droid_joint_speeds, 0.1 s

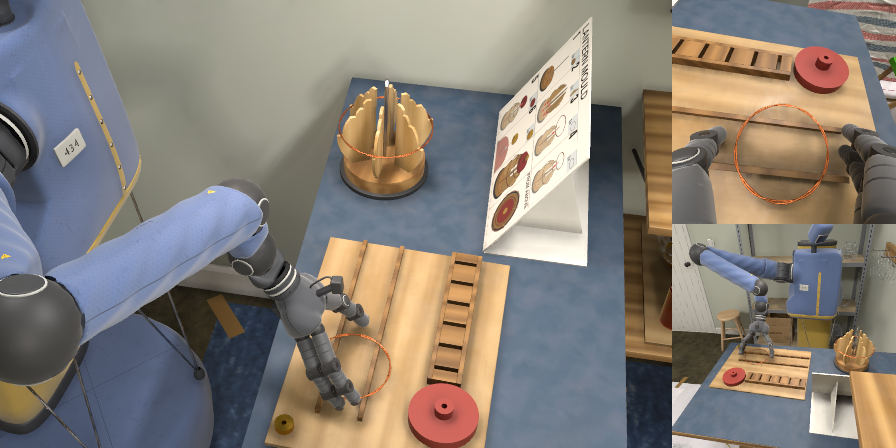R joints 121 45 -124 135 -64 -29 -103, 709 -222 48, 60 1 -80, 10 -99 7, 150, tips 0 -87 177, 15 85 178, -15 86 178. Torso joints 528. Base. Camera 962 -1165 1353, -20 67 -71, 96 27 -1

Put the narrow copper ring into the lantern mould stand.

[-0.05, 0.00, -0.01, -0.03, 0.02, -0.04, -0.03, 0.01, 0.000, 0.000, 0.000, 0.000, 0.000, 0.000, 0.000, 0.000, 0.000, 0.000, 0.000, 0.000, 0.00]
